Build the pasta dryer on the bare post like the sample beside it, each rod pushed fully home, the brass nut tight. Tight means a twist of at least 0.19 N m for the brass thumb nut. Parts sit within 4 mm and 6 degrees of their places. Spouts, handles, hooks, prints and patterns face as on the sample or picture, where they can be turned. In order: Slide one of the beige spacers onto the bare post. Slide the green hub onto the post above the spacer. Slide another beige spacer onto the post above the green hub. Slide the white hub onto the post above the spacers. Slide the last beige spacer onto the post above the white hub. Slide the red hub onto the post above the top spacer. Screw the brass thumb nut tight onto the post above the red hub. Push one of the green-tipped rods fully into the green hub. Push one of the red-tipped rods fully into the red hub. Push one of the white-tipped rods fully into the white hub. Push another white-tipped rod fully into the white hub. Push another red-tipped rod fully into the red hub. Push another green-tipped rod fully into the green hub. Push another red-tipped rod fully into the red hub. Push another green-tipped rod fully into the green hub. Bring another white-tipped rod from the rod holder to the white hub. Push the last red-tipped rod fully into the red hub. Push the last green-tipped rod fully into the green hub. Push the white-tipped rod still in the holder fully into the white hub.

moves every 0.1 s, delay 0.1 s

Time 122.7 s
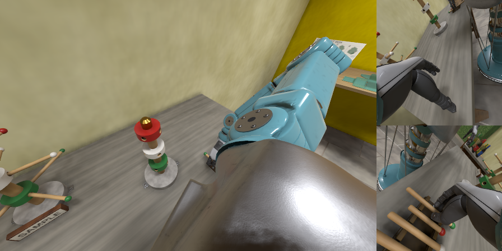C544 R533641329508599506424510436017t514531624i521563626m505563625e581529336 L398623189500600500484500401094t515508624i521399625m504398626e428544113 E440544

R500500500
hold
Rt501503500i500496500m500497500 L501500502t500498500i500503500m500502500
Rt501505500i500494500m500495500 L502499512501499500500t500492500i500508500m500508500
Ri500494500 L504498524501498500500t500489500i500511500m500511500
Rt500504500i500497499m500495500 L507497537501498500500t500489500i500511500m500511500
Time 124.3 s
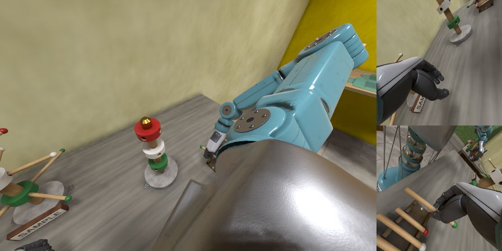C544 R526626332508600505427509432008t515535624i521557626m504558625e582523332 L408619246501600508495508400025t515475624i521435625m504434625e411575144 E440544

R452490518497491501500 L509498552502498501500t500497500i500502500m500501500
R450493518497490501500 L508498552502498501500t500494499i500503499m500502500
R449494517496491500500 L507498552t500499500i500499500m500501500
R448495515496490500500 L505499552502499500500m500499500
R448496514497489500500 L502499552504499500500m500499500
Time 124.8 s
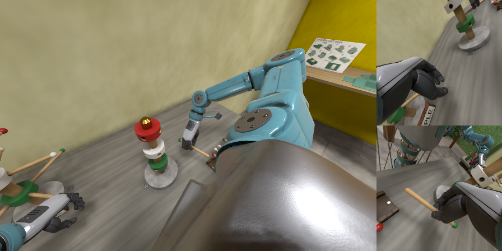C544 R500621341507600500439504421008t515535624i521557626m504558625e570536345 L412618275499599511498511401017t515470624i521438625m504437625e408583172 E440544

R447495513497489500500 L498500551505500499500
R447495511497488499500 L492501549505501498500
R447495509496488499500 L485503543507502496500
R446495508496487499500e436523506 L479505537508503495500
R446495505497487499500 L481506528507503496500
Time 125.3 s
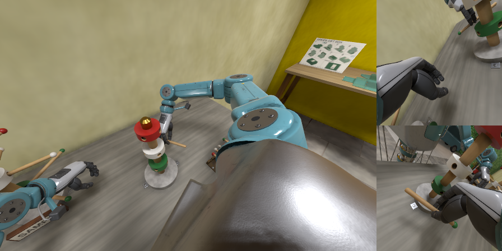C544 R471619346509599494458498409008t515535624i521557626m504558625e543555353 L408618301505598520497520402020t515471624i521436625m504436625e411583195 E440544

R446495501497487500500 L487504521505502498500
R448497493497488501500 L494503511
R450499486497489502500
R456501477497490504500 L499500500
R463503469496492506500
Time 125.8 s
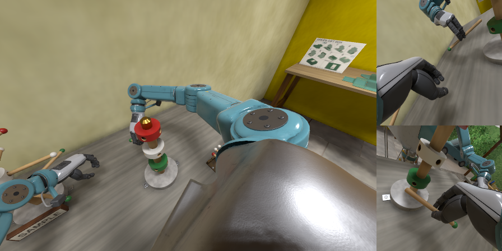C544 R444617343509599489481491402008t515535624i521557626m504558625e508562349 L404620309508597525495525403020t515471624i521436625m504436625e414582204 E440544

R470505463496495507500t502511496
R476507461497496507500e490507492
R487505467497497506500
R496503476498498505500
R500502488
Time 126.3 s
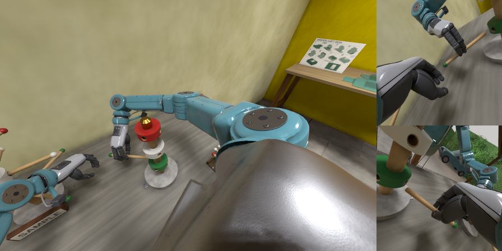C544 R431619324500599484491484402008t515535624i521557626m504558625e497566344 L404620309508597525495525403020t515471624i521436625m504436625e414582204 E440544

R500501496499500501500
R500500500
hold
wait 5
R500500501
hold
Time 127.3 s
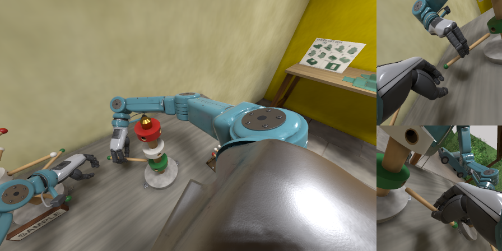C544 R431620322498598483492482402008t515535624i521557626m504558625e499567344 L403620309508597525495525403020t515471624i521436625m504436625e414582204 E440544

hold
hold
R502499500500501498500
R505498499500502497500 L501501501
R507499499500502497500 L505505510
R508500499 L509510519
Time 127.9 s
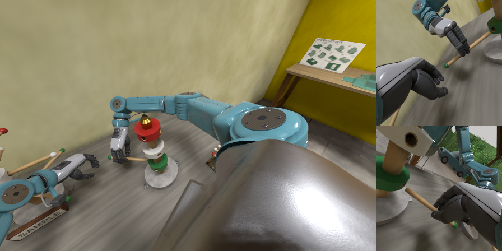C544 R432619322500598483490483402008t515535624i521557626m504558625e499567344 L404620309508597525496525403020t515471624i521436625m504436625e414582204 E440544

R506500500 L510512522
L509511519
L508506510
L508502503
L508501499
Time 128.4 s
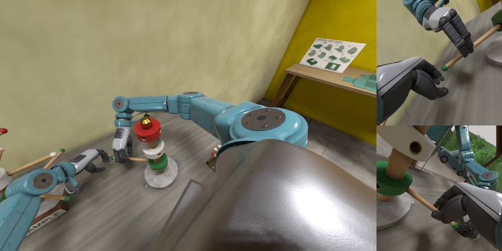C544 R434619322501598483489483402008t515535624i521557626m504558625e501567345 L408625318508597525495525403020t515471624i521436625m504436625e419581213 E440544

L507500499
L506500500
L508499501
R501500500500501500500 L510499501
R502500500 L512499501
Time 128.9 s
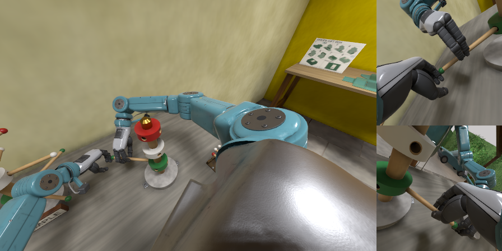C544 R434619322501598483489483402008t516535624i521557626m504558625e502567345 L411625318507597525496525403019t515471624i520436625m504436625e419583212 E440544

L512499501
hold
Li502499500
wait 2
Rt501505499i500496499m500499500
Rt500501500i500500501m500500501 Li503500501
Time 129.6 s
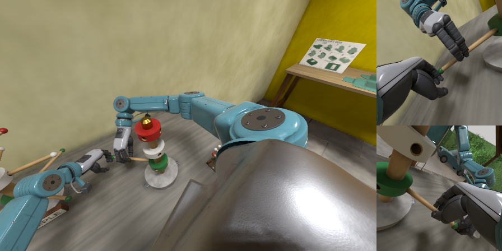C544 R435619322502598482488483402008t516535624i521557626m504558625e503567346 L413625318507597525497525403020t515471624i519435625m504436625e420583212 E440544

Rt500499500i500501500m500501500 Li503501501
Rt500499500i500502500m500502500
Rt500498499i500502499m500503499 Li504502500
Rt500497500i500503500m500503500
Rt500493500i500508499m500506500
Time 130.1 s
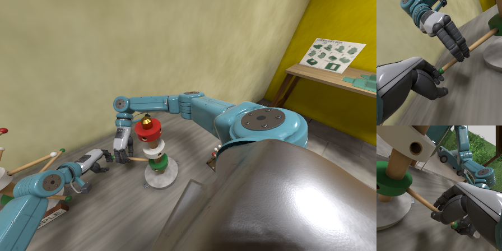C544 R435619322501598483488483402013t516533624i521560626m504561625e503567346 L412625318507597525498525403020t515471624i521436626m504436625e420583212 E440544

Rt500495500
Li503500499
Rt500499500
L512500501
R503499500 Li502499500
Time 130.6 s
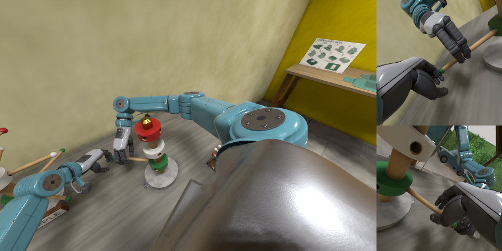C544 R435619322501598482488483402025t515527624i522567625m504566625e503567346 L413625318508597525497525403019t515471624i522437625m504436625e420583212 E440544

R503496500 L512500501
R504489501 L515499501i502499501
R504485503 L518499501i501499501
R504485503 L518499500i501499501
R503488502 L518499500
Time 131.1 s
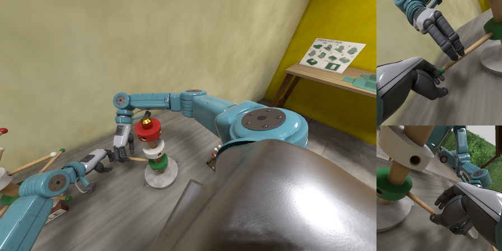C544 R436615323501598483488483402025t515527624i522567625m504567625e504566347 L416625318508597525497525403020t515471624i522436626m504436625e420584212 E440544

L518499501e500501499
L518499501
hold
hold
Li503501499
hold
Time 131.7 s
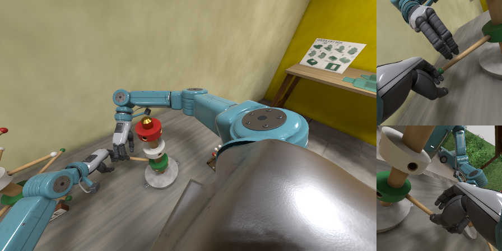C544 R437613323501598482488483402025t515527624i522567625m504567625e505565348 L418625317507597525499525403020t515471624i520435625m504436625e420584211 E440544

Li503502499
L516499502501504500500
Li504502500
hold
L516499501
hold
R503498499 Li504501500
R504498499
Li505502501
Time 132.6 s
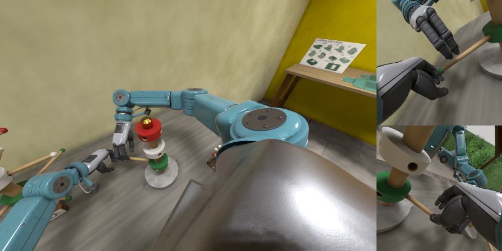C544 R437613323502598482488483402025t515527624i522567625m504567625e506565348 L418625318508596526499526403020t515471624i520436625m504436625e421585210 E440544

hold
hold
hold
R510495508501502500500t500501500i500499500m500498500 L502500500
R519491518502505501500t500503500m500499500 L488500500i504501499
R527488527503508501500t501516496i499490497m500495498e534487513 L483497500
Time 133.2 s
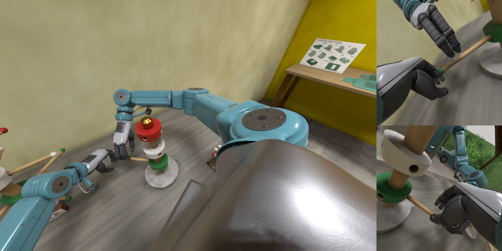C544 R439612324502599483487483402025t515527624i522567625m504566625e508564348 L417625318509596526498526403019t515471624i523437626m504436625e420584211 E440544

R530487532504510500500t500503500i500497500m500498500 L484494499i500499499
R532486533504511500500t501511497i499493498m500495499 L490495498i497498500
R535488531504510500500t499494502i500503502m500500501
R538491526504509500500t500503500i500498500m500498500 Li497499500
R539497521505509499500t499493502i500503501m500502501
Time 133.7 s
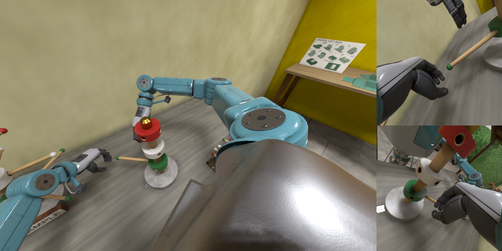C544 R454605341498599490470490405009t516537622i521560624m504561624e527558354 L411623317508596525496526404020t515471624i523436625m504436625e418582212 E440544

R542502515506508498500 Li499500500
R546506509506507498500i500502501
R548511503505507497500
R549515499505506497500
R549517495505505497500
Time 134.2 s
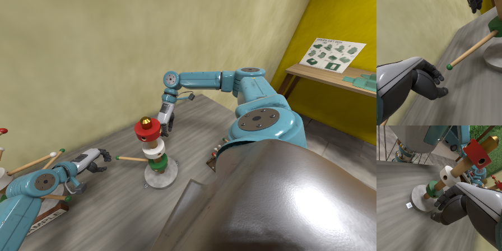C544 R478607348500600501456501410018t515531624i521563626m504563625e552549352 L411623317508596526495526404020t515471624i521436625m504436625e418582212 E440544

R548518492505505497500
R548518491504506497500
R548518490503507497500e529474481
R548517489503508498500e527476479
R547516488502509499500
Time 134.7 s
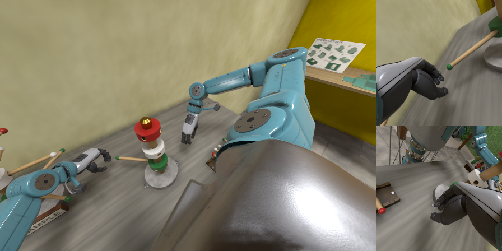C544 R504617345506599509446511416018t515530624i521563626m504563625e571534344 L411623317508596526495526404020t515471624i521436625m504436625e418582212 E440544

R548516487500511499500
R547515487499512500500
R546515486499512501500
R542516487499512501500
R531516490499509500500
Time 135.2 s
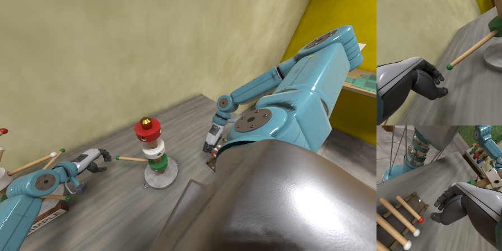C544 R530626338508599509430512429018t515530624i521563626m504563625e583523332 L411623317508596526495526404020t515471624i521436625m504436625e418582212 E440544

R519515494499505500500
R508509498
R502503500
hold
hold
hold
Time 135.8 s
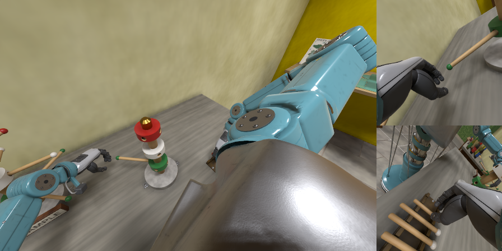C544 R539631335508599507424510436018t515530624i521563626m504563625e586523328 L411623317508596525495526404020t515471624i521436625m504436625e418582212 E440544

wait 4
R498501500
hold
hold
hold
R499512499
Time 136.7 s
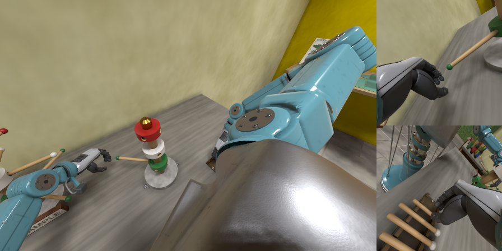C544 R539632335508599507424510436018t515530624i521563626m504563625e586523329 L411623317508596525495526404020t515471624i521436625m504436625e418582212 E440544

R498523499
R498525500
R499521500
R500512500 L500500500
hold
